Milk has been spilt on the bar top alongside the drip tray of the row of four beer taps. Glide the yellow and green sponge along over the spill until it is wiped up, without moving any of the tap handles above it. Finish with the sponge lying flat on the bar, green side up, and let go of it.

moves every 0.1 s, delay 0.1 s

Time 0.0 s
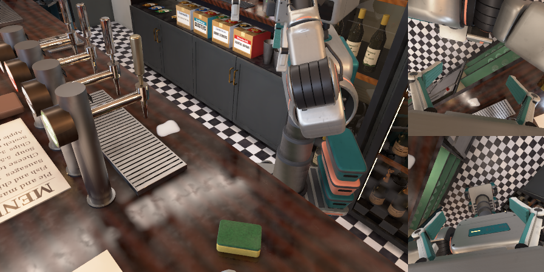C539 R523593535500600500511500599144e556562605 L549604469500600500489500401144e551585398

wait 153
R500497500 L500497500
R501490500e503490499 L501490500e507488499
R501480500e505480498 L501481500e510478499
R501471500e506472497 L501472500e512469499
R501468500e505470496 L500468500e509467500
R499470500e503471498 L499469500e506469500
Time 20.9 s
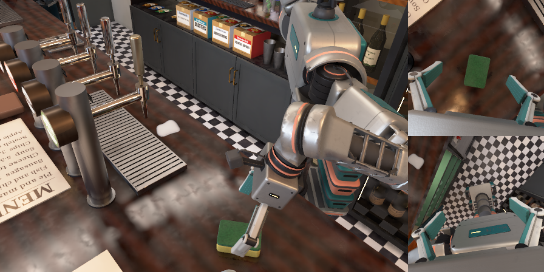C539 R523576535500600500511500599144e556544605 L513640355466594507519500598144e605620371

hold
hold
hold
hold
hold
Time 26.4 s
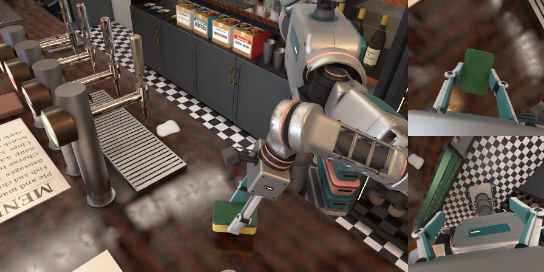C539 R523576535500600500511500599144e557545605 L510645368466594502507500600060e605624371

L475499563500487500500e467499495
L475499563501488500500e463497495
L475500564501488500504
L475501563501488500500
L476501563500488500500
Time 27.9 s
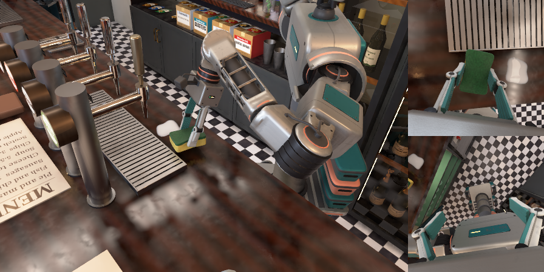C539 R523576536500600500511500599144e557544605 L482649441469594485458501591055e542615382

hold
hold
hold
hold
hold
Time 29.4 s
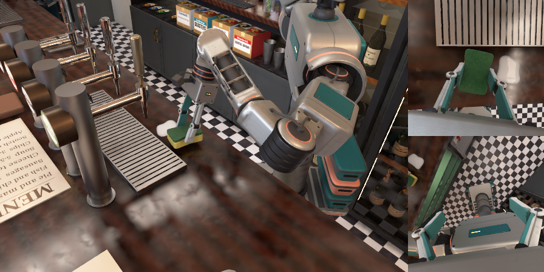C539 R523576535500600500511500599144e557544605 L481651445469594485455500589055e539615384

hold
hold
hold
hold
hold
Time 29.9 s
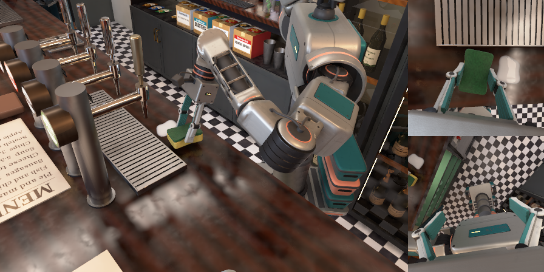C539 R523576535500600500511500599144e557544605 L481651445469594485455500589055e539615384

hold
hold
hold
hold
hold
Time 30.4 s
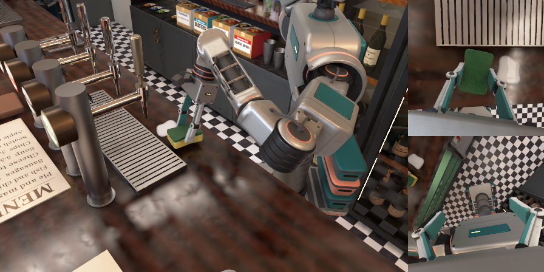C539 R523576535500600500511500599144e557544605 L481651445469594485455500589055e539615384

hold
hold
hold
hold
hold
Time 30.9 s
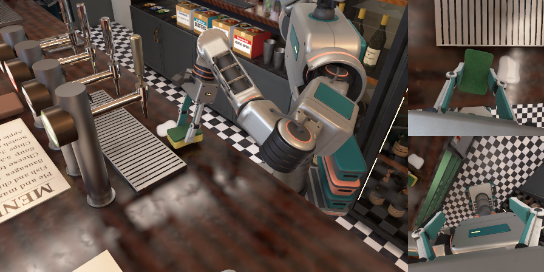C539 R523576535500600500511500599144e557544605 L481651445469594485455500589055e539615384

hold
L500501501
L497508504
L493514509
L488517516
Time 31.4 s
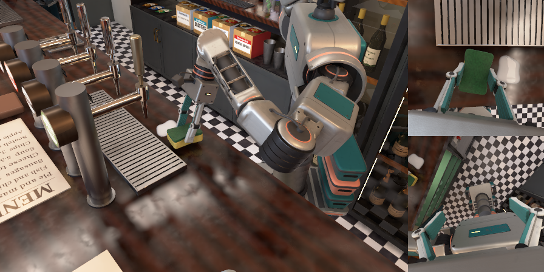C539 R523576535500600500511500599144e557544605 L480652445469594485455500590055e538616385

L483516521
L480510525
L478506527
L477503528e474494522
L477503529e475492523
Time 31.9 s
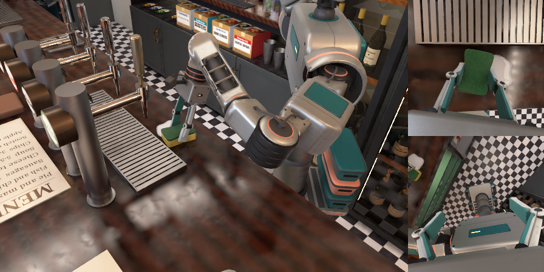C539 R523575535500600500511500599144e557544605 L474656454470594484455500589055e528616392

L476502529
L476502529
L476502528e478494524
L476502528e479491525
L476501528
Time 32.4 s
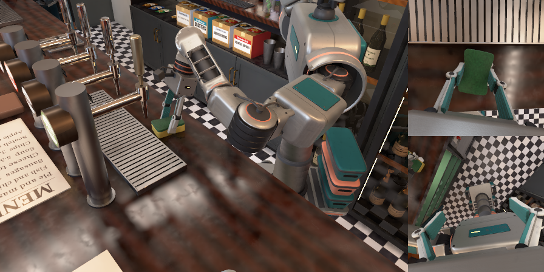C539 R523576535500600500511500599144e557545605 L465656465470594484455501589055e519612402

L477501529
L477502529
L477502529
L478502526
L481502523
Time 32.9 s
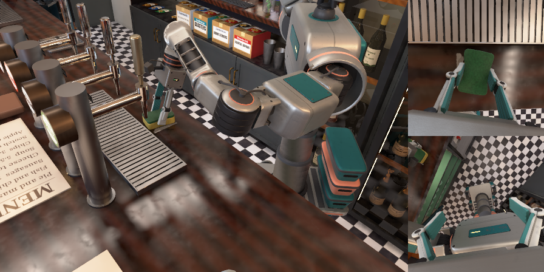C539 R523576535500600500511500599144e557544605 L456656476470594484455501589055e511610413

L487502516
hold
hold
hold
hold
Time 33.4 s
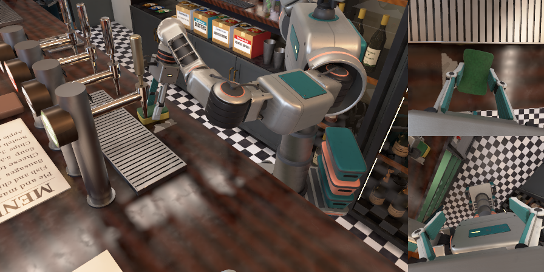C539 R523576535500600500511500599144e557544605 L452656481469594484455500589055e509610417

hold
hold
hold
hold
hold
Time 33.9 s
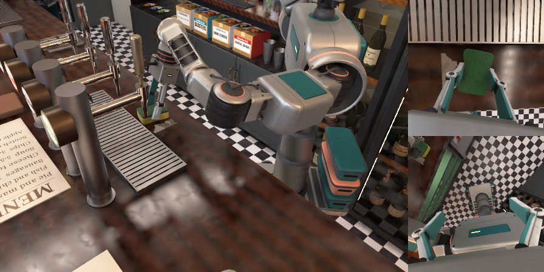C539 R523576535500600500511500599144e557544605 L452656481469594485455500589055e509610417

hold
hold
hold
hold
hold
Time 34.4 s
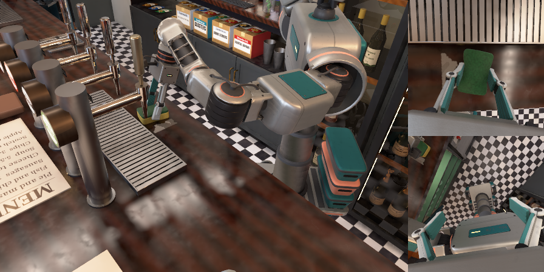C539 R523576535500600500511500599144e557544605 L452656481469594485455500589055e509610417

hold
hold
hold
hold
hold
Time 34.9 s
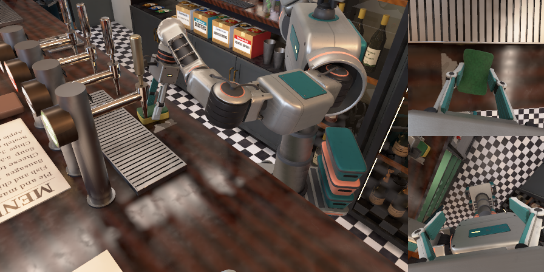C539 R523576535500600500511500599144e557544605 L452656481469594485455500589055e509610417

hold
hold
hold
hold
hold
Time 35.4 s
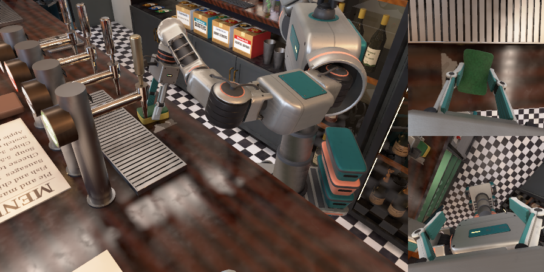C539 R523576535500600500511500599144e557544605 L452656481469594485455500589055e509610417

hold
hold
hold
hold
L499502500500500500540
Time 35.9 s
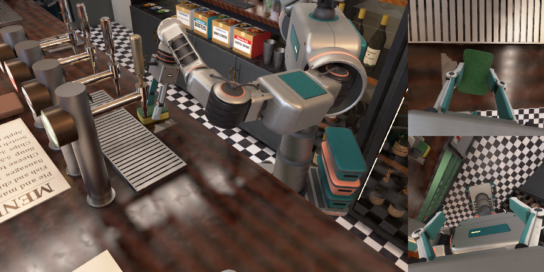C539 R523576535500600500511500599144e557544605 L452656481469594485455500589055e509610417

hold
hold
hold
hold
hold
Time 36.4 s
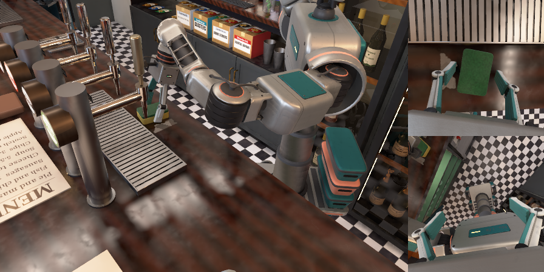C539 R523576535500600500511500599144e557544605 L451657481469594484455500589096e509611417

L501496500
L503490502
L506480503
L511470505
L518462506
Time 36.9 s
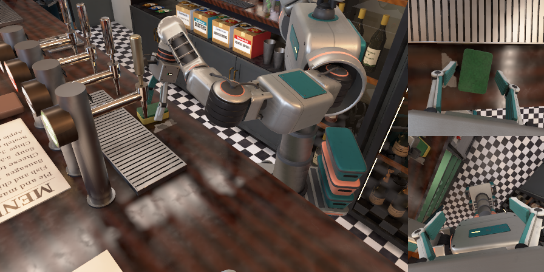C539 R523576535500600500511500599144e557544605 L453653482469594485455500589096e509607418

L527459507e509466500
L534460507e511465498
L539464506
L539469505
L532477504
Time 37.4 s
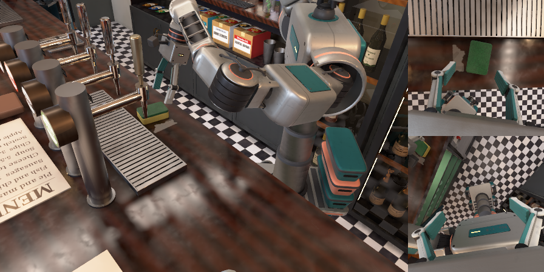C539 R523576535500600500511500599144e557544605 L464638484469594485455500589096e513595417

L523484503
L513491502
hold
hold
hold
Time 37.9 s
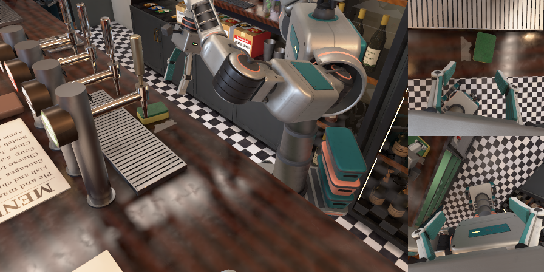C539 R523576535500600500511500599144e557544605 L472632485469594485455500589096e514592417

hold
hold
hold
hold
hold
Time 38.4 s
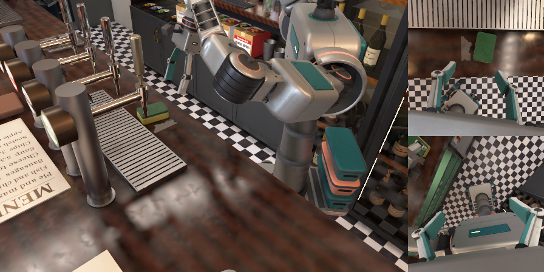C539 R523576535500600500511500599144e557544605 L472632485469594484455500589096e514592417

hold
hold
hold
hold
hold
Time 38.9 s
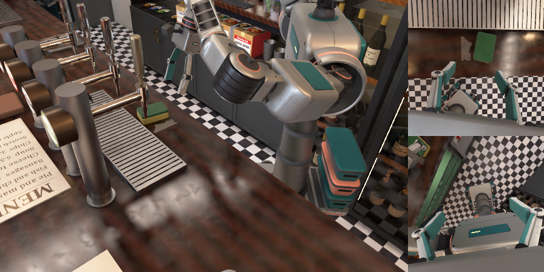C539 R523576535500600500511500599144e557544605 L472632485469594484455500589096e514592417

hold
hold
hold
hold
hold
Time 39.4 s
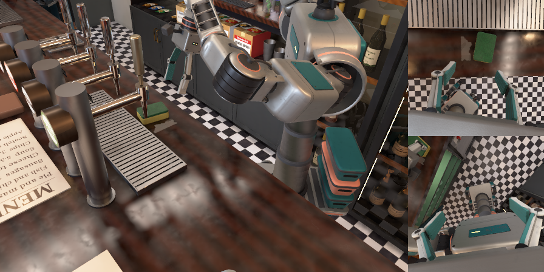C539 R523576535500600500511500599144e557544605 L472632485469594484455500589096e514592417

hold
hold
hold
hold
hold
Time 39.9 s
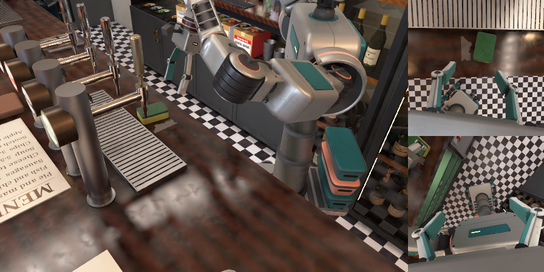C539 R523576535500600500511500599144e557544605 L472632485469594484455500589096e514592417

done
